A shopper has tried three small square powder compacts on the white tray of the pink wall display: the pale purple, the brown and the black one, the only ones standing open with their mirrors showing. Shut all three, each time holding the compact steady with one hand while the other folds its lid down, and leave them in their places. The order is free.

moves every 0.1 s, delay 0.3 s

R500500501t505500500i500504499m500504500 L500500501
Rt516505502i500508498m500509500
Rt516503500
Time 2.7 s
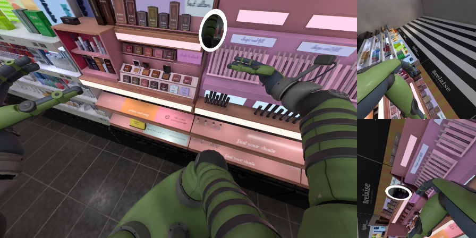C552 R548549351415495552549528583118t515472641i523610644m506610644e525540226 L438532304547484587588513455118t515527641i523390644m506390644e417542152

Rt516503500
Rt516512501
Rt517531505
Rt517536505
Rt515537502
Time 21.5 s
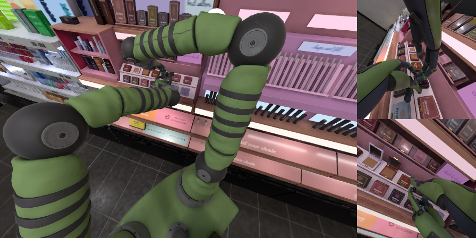C552 R471599394504600504541495591000t568608600i524620641m509624644e542524322 L488603409535532588594489467002t518451644i522392643m505478596e444545280

Lt497509503i500494499
Lt496512504i500491498
Lt496511504i500489498
Lt498506501i501495499
Lt500500499i501502501
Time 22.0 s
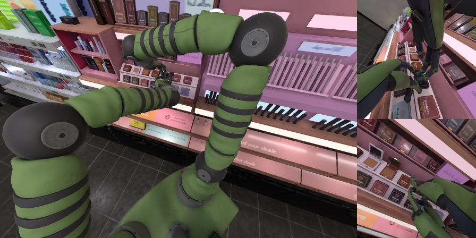C552 R471598394504600503541496591000t568608600i523618642m506620644e542524321 L488603409535532588594489467005t517454645i522390643m505478596e444545280

Lt501498499i500505502
Lt501497499
Li500503500
Li501501500
hold
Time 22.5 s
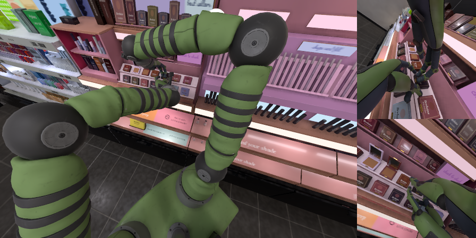C552 R471598394504600503541496591000t568608600i523618642m506620644e542524321 L488603409535532588594489467010t517457646i523386643m505478596e444545280

hold
R499494497501500500500 L499497494
R498488497 L497494489
R496479499503499501500 L493490482
R493472502504499501500 L488487478
R488468509505499502500 L477489482
R482468516505499502500 L467490490
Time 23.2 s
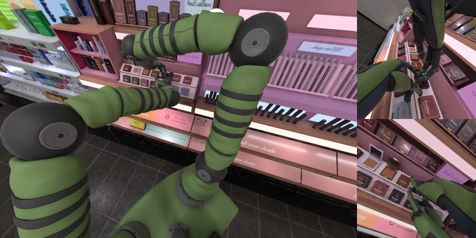C552 R471597393504600503541495591000t568608600i523618642m506620644e542524321 L488603407535532588594489467009t517457646i523387643m505478596e443543278

R476472522505499502500 L459494499
R472478526505499502500 L457496506
R469484527506499502500 L456497510
R467489528506499502500 L457499512
R465494527506499502500 L457499513
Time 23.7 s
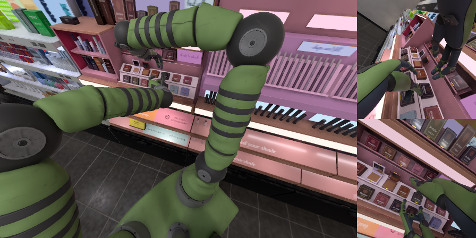C552 R465586399501600509540491591000t568608600i523618642m506620644e538525324 L477599403535532588594489467009t517457646i523387643m505478596e436539273

R465498526506499502500 L458500514
R467502522505499502500 L462500514
R471504518505499502500 L468501513
R477504513504499502500 L477501511
R483503509 L484501509
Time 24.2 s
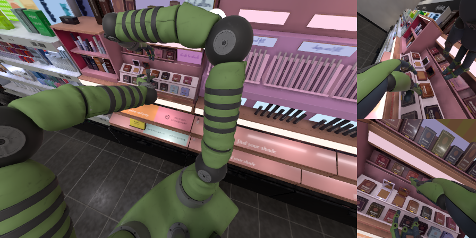C552 R452583411499599517539485591000t568608600i523618642m506620644e526528330 L461599408535532588594489467009t517457646i524387643m505478596e428540273

hold
R495500501 L496500502
hold
hold
hold
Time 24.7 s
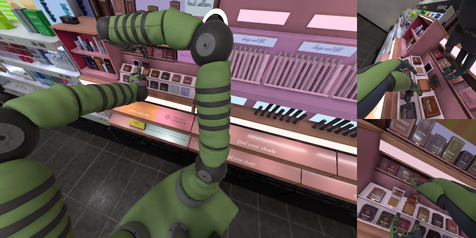C552 R444584416497598520538482591000t568608600i523618642m506620644e521530333 L453600413535532588594489467009t517457646i523387643m505478596e426542275

hold
R500502499 L501502504
R500506500500499500500 L503504509
R500510501 L505507515
R500512501 L506507516
R500510500 L505507514
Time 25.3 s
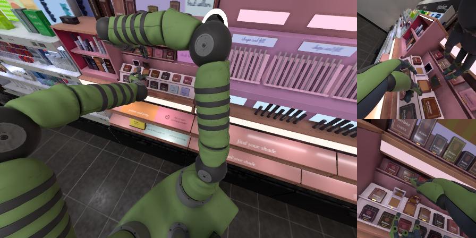C552 R444585416497598520538482591000t568608600i523618642m506620644e521530334 L453601415535532588594489467009t517457646i523387643m505478596e426543276

R500507500 L504505510
hold
R500501499 L501500502
hold
L500499499
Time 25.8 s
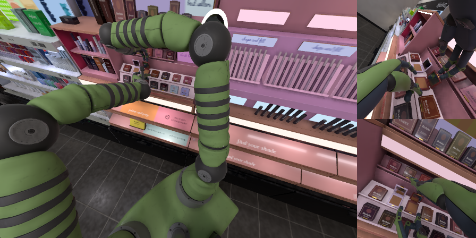C552 R444589417496598520537482591000t568608600i523618642m506620644e521530334 L455603420535533588594489467009t517457646i524387643m505478596e428547281

hold
Rm500499500
Lt500494499i500507501
hold
Lt500494499
Lt500493499
Lt500491498i499502500
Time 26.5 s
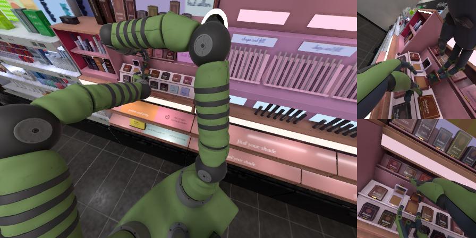C552 R444589417496598520537482591000t568608600i523618642m506619644e521530334 L455603420535532588594489467004t517454646i523393644m505478596e428547281

Rm500500501 Lt500489498i499503500
Lt500488497i498505499
Rm500501500 Lt500488497i499507500
Lt501487497i499510501
Rm500500499 Lt501487496i500513502
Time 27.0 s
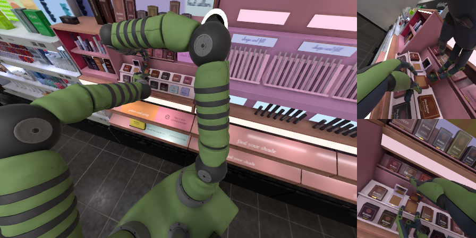C552 R444589417496598520537482591000t568608600i523618642m506619645e521530334 L455603420535532588594489467000t517450645i523391643m505477596e428547281

hold
hold
R500503499 L501499497
R499507499 L502499497
R498507495500500501500
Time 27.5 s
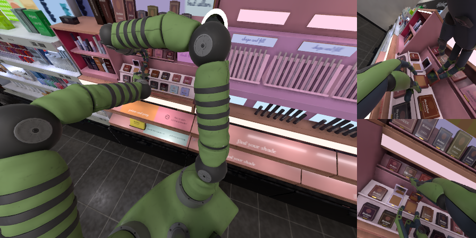C552 R444589417496598520537482591000t568608600i523618642m506619644e521530334 L455603420535532588594489467000t517449644i523392643m505477596e428547281

R496503489498499501500 Lt500504502i499505502
R495500483497499501500 Lt500505503i499507504
R493499478495499500500 Lt500507503i498509504
R492502477494501499500 Lt500503501i498510503
R491506478493502497500 Lt500499499
